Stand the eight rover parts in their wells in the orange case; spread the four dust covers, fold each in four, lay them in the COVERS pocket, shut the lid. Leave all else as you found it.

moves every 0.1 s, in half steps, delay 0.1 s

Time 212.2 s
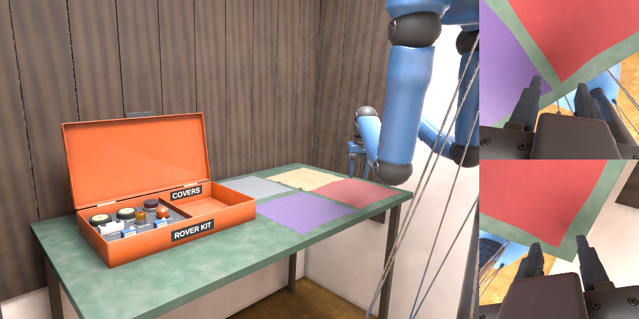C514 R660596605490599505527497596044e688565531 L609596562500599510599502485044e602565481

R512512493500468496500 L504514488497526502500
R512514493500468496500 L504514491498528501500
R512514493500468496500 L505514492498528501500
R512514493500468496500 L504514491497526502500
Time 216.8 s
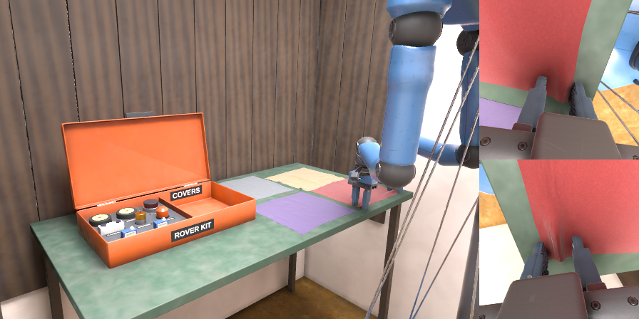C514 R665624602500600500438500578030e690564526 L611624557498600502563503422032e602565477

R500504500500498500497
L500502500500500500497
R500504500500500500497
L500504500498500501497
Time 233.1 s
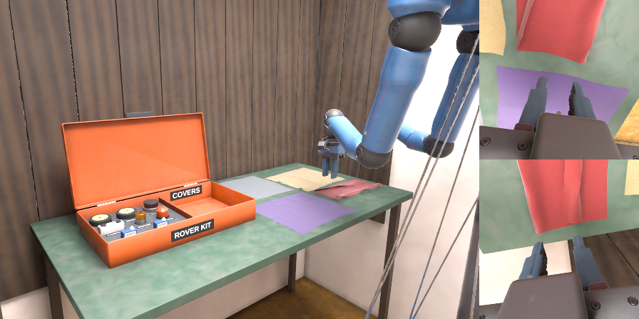C514 R649602629500600500437500578036e678563557 L587602582500600500563500422030e597559504

R499498498500500500540 L500500500500500500540
R499500498500500500540 L500500500500500500540
R500500500500500500540 L500500500500500500540
R500500500500500500539 L500498500502500499540
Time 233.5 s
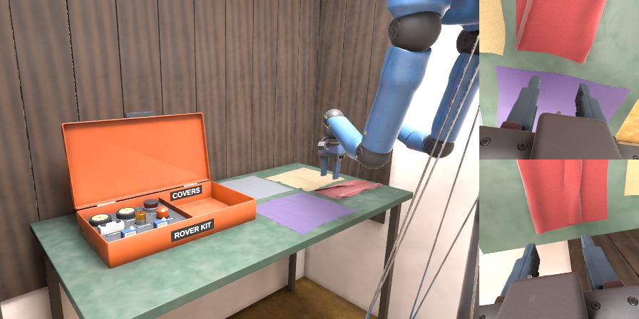C514 R649602629500600500437500578063e678563557 L587602582500600500563500422054e597559504

L500498500502500499533
hold
hold
hold
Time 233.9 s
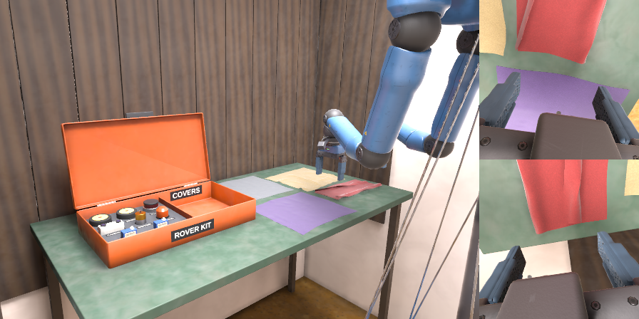C514 R649602629500600500437500578094e678563557 L587602582500600501563501422094e597559504

hold
R499508498500500500460
R496518498500500500460
R495524496500500500460
R494526494
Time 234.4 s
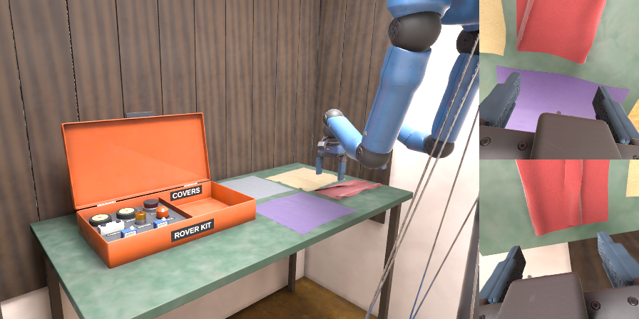C514 R649604628500600500437500578094e678563557 L587602582500600501563501422094e597559504

R494524494503500501460
R495524496503500501460
R495526496501500502462
R496526498
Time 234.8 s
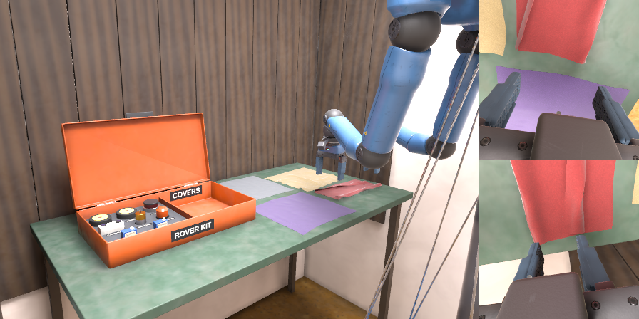C514 R647609627500600501437500578037e679564555 L587602582500600501563501422094e597559504

R497526499
R499526498
R500526500
R500524500
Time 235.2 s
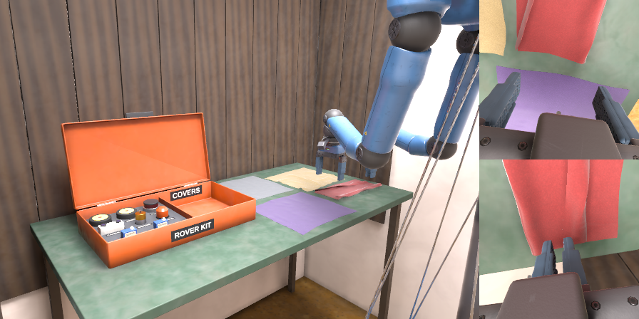C514 R647616627499600501437499578013e679564554 L587602582500600501563501422094e597559504

R500520500
R500516500
hold
R500502500
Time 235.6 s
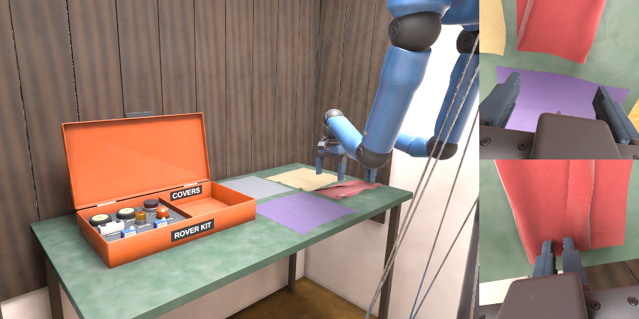C514 R647620627499600501437499578013e679564554 L587602582500600501563501422094e597559504

hold
hold
R500506500
R500512500
R500512500
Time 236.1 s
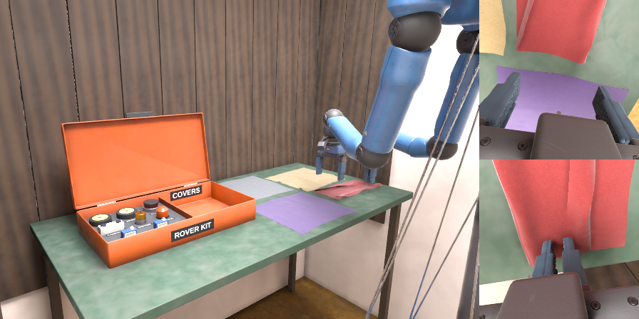C514 R647621627499600501437499578013e679564553 L587602582500600501563501422094e597559504

R500510500
hold
hold
hold
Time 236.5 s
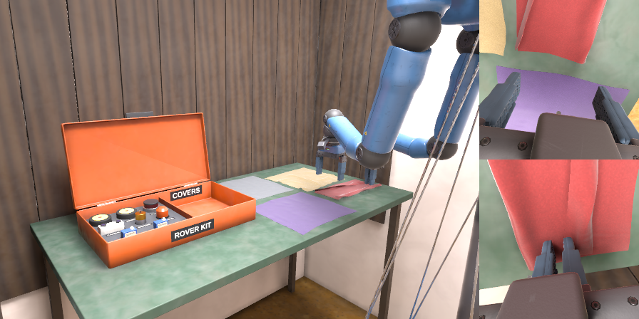C514 R647623627499600501437499578013e679564554 L587602582500600501563501422094e597559504

R493500507500500500540
R486500516500500500540
R484500519500500500540 L500500500
R485500518500500500540
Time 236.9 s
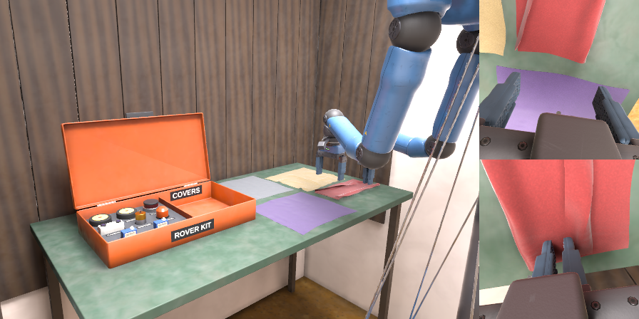C514 R645623629499600501438499578013e678564555 L587602582500600501563501422094e597559504

R485500518500500500540
R487500517500500500540
R490502511500500500536
hold
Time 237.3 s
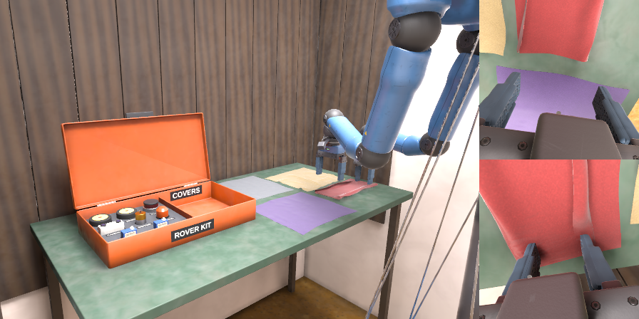C514 R642623633500600501438499578053e676562560 L587602582500600501563501422094e597559504

R500500500
hold
hold
hold
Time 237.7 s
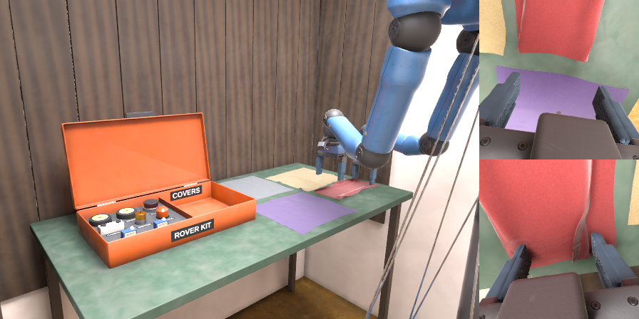C514 R641623633500600501438499578079e676562561 L587602582500600501563501422094e597559504

hold
hold
hold
R500486500500500500515
R499472503
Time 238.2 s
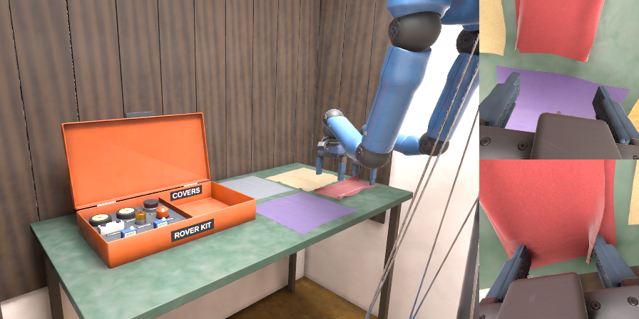C514 R642623633500600501438499578079e676562561 L587602582500600501563501422094e597559504

R499460503
R501452502
R509450499
R518454498
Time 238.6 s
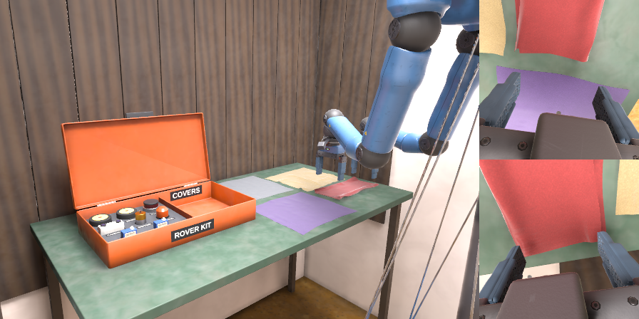C514 R642614634500600501438499578094e675562561 L587602582500600501563501422094e597559504

R526460493497498499500
R531464490
R532466492
R528470492
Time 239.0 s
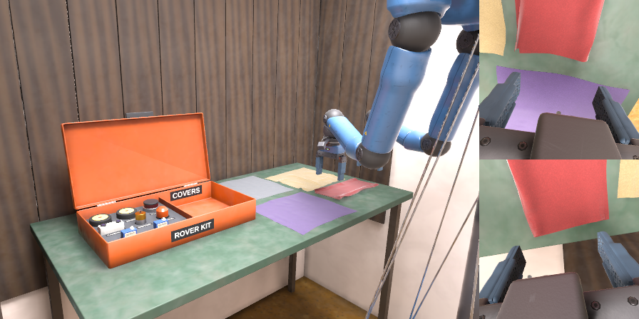C514 R648605632500600500437500578094e677562560 L587602582500600501563501422094e597559504

R520478495
R514484496
R508492498
R503498501
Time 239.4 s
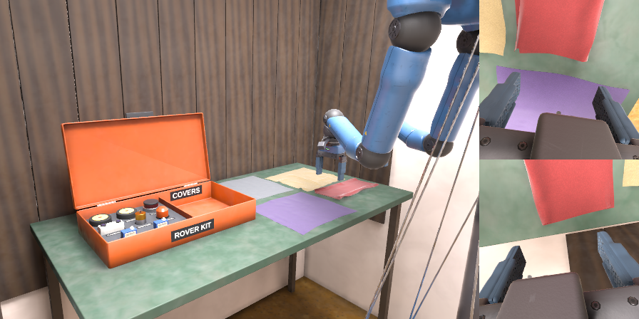C514 R652600631500600500437500578094e678563559 L587602582500600501563501422094e597559504

hold
hold
L506502506500490500462
L512504512500482500500
L517506516500474500500
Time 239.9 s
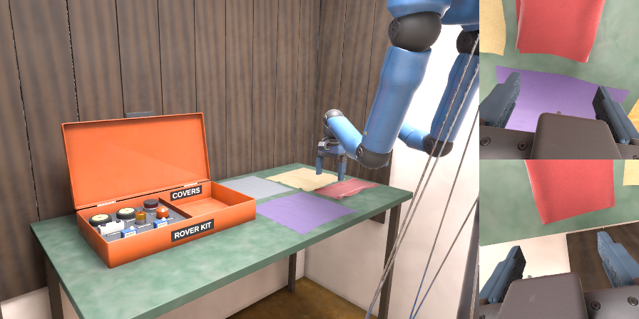C514 R652600631500600500437500578094e678563559 L588602583500600501565501424094e598559505

L521506520500468500500
L523508521500466500500
L523508521503466501500
L523506521503466501500
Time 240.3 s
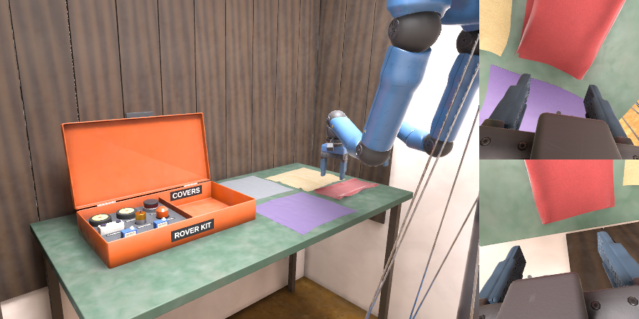C514 R652600631500600500437500578094e678563559 L592603587500600501581501441063e599558508

L523506521502466499500
L524508523502466499500
L521508522500466500500
L521508522500466500500
